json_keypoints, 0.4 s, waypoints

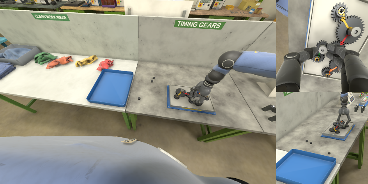R 655 -265 77, 0 0 -100, 93 37 0, 28, tips 0 -26 177, 15 25 178, -15 25 178. Base. Camera 125 19 717, 55 21 -81, 35 -93 -1
{"arm": {"points": [654.7, -264.5, 197.5, 632.4, -273.4, 77.4, 677.3, -255.6, 77.5], "thumb": [0.0, -26.0, 176.7], "index": [15.2, 24.9, 178.0], "middle": [-15.2, 24.8, 178.1]}, "base": [0.0, 0.0, 0.000]}

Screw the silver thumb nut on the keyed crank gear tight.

{"arm": {"points": [655.6, -265.4, 197.4, 645.7, -287.7, 77.5, 665.6, -243.5, 77.4], "thumb": [0.0, -25.5, 176.3], "index": [15.2, 25.3, 178.1], "middle": [-15.2, 24.9, 178.0]}}
